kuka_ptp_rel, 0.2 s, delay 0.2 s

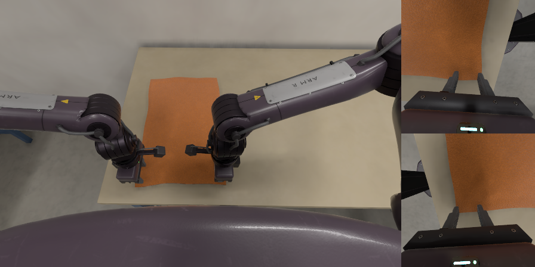R joints 92 22 -117 119 -66 -11 96, 321 -61 239, 0 0 -100, 100 -1 0, 43. L joints 95 50 -124 129 -64 -15 74, 317 191 239, 0 0 -100, -100 0 0, 45. Torso joints 818. Base. Head 0 60. Camera 122 1 832, 49 0 -87, 0 -100 0

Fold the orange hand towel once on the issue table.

R: PTP_REL {A1 -0.76, A2 -0.19, A3 -0.64, A4 -0.67, A5 0.68, A6 -0.75, A7 -0.54}
L: PTP_REL {A1 -0.71, A2 -0.53, A3 -0.60, A4 -0.87, A5 1.02, A6 -0.58, A7 -0.53}
